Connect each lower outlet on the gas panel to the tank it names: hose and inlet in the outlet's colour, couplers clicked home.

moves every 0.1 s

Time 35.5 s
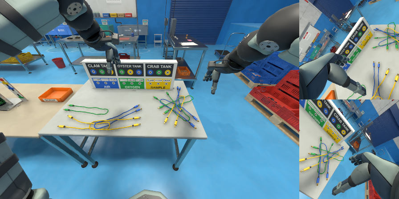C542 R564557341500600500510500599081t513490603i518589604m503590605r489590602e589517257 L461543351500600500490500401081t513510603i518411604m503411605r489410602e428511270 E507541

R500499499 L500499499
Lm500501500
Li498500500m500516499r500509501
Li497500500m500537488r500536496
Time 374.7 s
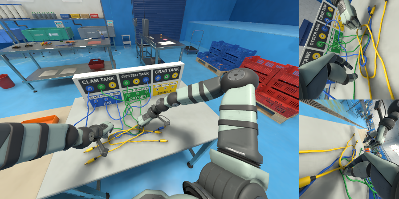C542 R489628336486597522409496458000t512535606i513547606m505538553r492536547e569540317 L446620317477597513462504407008t513475604i513447605m505463563r492466555e444514249 E473541

hold
R500499499
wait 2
R502499499
R504498500500501500500
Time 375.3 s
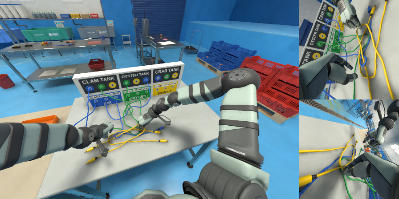C542 R490628336486597522409496458000t512535606i513547606m505538553r492536547e570540317 L446620317478597513462504407008t513475604i513447605m505463563r492466555e444514249 E473541

R508498501
R512497503
R516496504501501500500
R518496505501502500500
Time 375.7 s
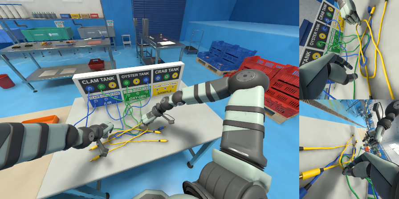C542 R496627338486596523409496459000t512535606i513547606m505538553r492536547e574540315 L446620317477597513462504407008t513475604i513447605m505463563r492466555e444514249 E473541

R518496504
R518496504500501499500e515504493
R518495505500502499500e515504493
R519495505e514502492
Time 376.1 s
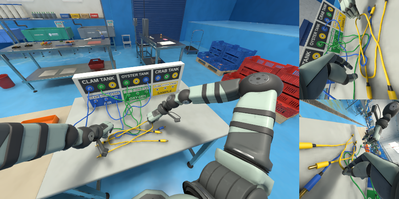C542 R503625340487597523408497462000t512535606i513547606m505538553r492536547e581541311 L446620317478597513462504407008t513475604i513447605m505463563r492466555e444514249 E473541

R519496504500501500500
R518496504500501500500
R518496505500502500500
R519496505
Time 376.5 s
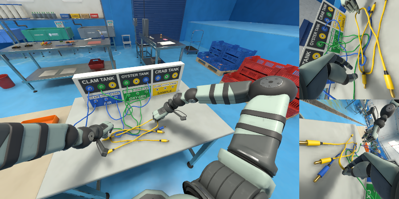C542 R511624343487597523407496463000t512535606i513547606m505538553r492536547e587541308 L445620317478597513462504407008t513475604i513447605m505463563r492466555e444514249 E473541

R517496504
R514496503500501499500
R510497502
R506498501
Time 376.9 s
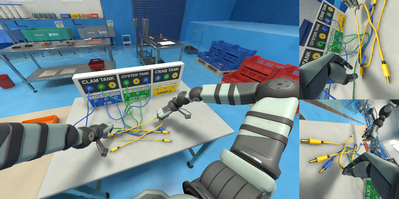C542 R517623345488597522407497464000t512535606i513547606m505538553r492536547e590542305 L445620317477597513462504407008t513475604i513447605m505463563r492466555e443514249 E473541

hold
R501499499
hold
R500499499
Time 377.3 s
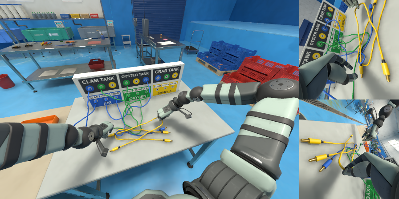C542 R517623345488597522407497464000t512535606i513547606m505538553r492536547e591542304 L445620317477597513462504407008t513475604i513447605m505463563r492466555e443514249 E473541

hold
R501497499501501500500
R503495498
R507492497500501500500
R510489497500502500500
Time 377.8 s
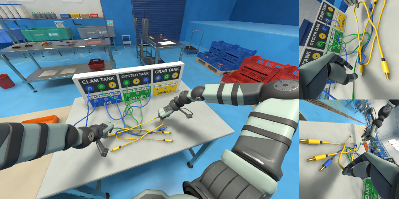C542 R519621345488597523406497465000t512535606i513547606m505538553r492536547e592541303 L445620317477597513462504407008t513475604i513447605m505463563r492466555e444514249 E473541

R513486497
R513486497500502500500e514506489
R510487497e524535495
R510489498500502500500e526553499
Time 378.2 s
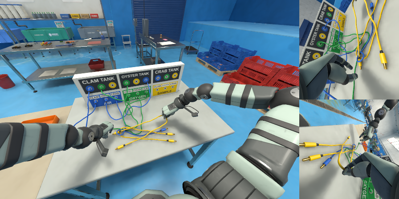C542 R524616344488597523405497468000t512535606i513547606m505538553r492536547e600547299 L446620317478597513462504407008t513475604i513447605m505463563r492466555e444514249 E473541

R512489498500502500500e518545499
R513487497500502499500e511530498
R513485496500502499500e507522498
R513486496500502499500e505517498
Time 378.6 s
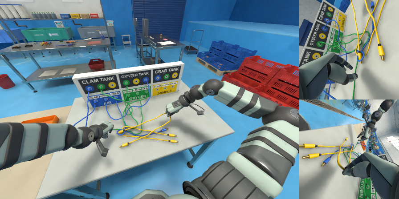C542 R529611343489596524405496470000t512535606i513547606m505538553r492536547e606564298 L445620317477597513462504407008t513475604i513447605m505463563r492466555e443514249 E473541

R511488497500502500500
R508492497
R505494498500501500500
R502496498
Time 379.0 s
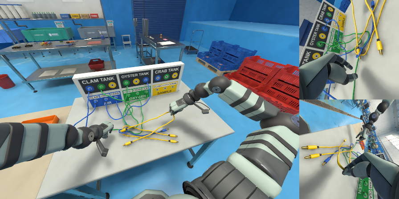C542 R533608343489596524404496472000t512535606i513547606m505538553r492536547e607568297 L445620317477597513462504407008t513475604i513447605m505463563r492466555e443514249 E473541

hold
hold
hold
R500497501
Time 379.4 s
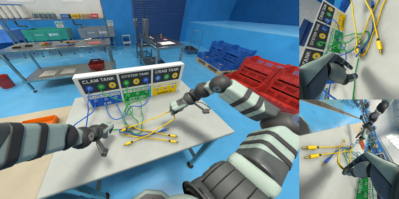C542 R533607343489597524404496473000t512535606i513547606m505538553r492536547e607568297 L445620317477597513462504407008t513475604i513447605m505463563r492466555e443514249 E473541

R500493503
R499488507500498500500e494485505
R499483511e490481508
R499480514500497500500e489478509
